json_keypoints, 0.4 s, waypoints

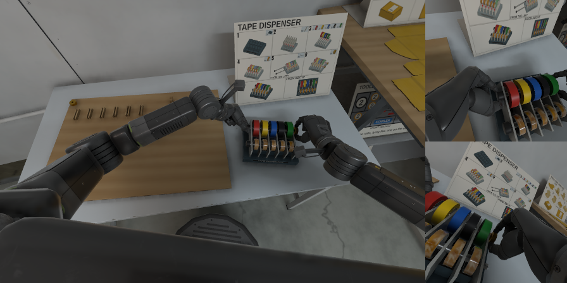R 478 -240 65, 42 15 -90, 90 4 43, 11, tips 15 28 124, 15 64 125, 7 44 70, -10 40 62, -21 39 56. L 474 -63 62, -26 -68 -69, -92 -5 39, 7, tips 16 -31 124, 15 -63 125, 6 -44 70, -10 -40 62, -21 -40 56. Base. Head 7 58. Camera 77 7 621, 50 7 -87, 12 -99 -1
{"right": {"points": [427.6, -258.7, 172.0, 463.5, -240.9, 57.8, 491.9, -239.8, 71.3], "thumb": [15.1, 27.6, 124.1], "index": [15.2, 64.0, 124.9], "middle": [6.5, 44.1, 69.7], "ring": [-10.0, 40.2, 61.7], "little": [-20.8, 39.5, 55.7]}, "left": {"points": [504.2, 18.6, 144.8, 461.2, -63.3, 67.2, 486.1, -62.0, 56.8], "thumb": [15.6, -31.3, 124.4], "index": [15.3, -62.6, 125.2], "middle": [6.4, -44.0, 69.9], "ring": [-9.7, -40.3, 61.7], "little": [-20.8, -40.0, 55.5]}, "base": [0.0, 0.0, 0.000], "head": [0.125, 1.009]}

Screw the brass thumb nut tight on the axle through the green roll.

{"right": {"points": [486.9, -257.1, 182.8, 470.2, -241.6, 64.6, 490.1, -240.8, 63.6], "thumb": [16.7, 41.4, 120.1], "index": [17.0, 51.9, 121.4], "middle": [6.6, 44.2, 64.9], "ring": [-9.9, 41.1, 57.3], "little": [-21.2, 40.5, 52.4]}, "left": {"points": [454.8, 16.7, 150.4, 461.5, -64.0, 61.2, 481.3, -62.9, 63.9], "thumb": [16.0, -46.2, 120.1], "index": [17.3, -49.1, 120.5], "middle": [6.4, -44.0, 65.1], "ring": [-9.7, -41.2, 57.2], "little": [-21.1, -40.7, 52.5]}, "head": [0.122, 1.008]}
